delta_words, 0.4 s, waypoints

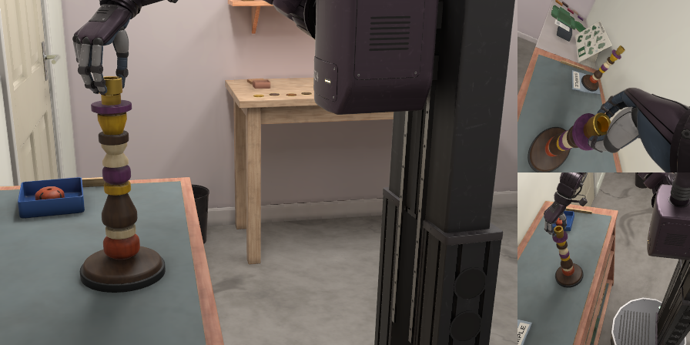R -227 169 977, 0 100 0, -50 0 -87, 33, tips 12 14 105, 20 59 106, 5 58 106, -8 34 55, -18 33 50. Base. Camera 1359, 0 30 95, 100 0 0

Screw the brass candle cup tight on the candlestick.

R right 1 down 2 away 1 cw 26 close 19t503524494i499487496m500490495r500500497l501500498 B501500500
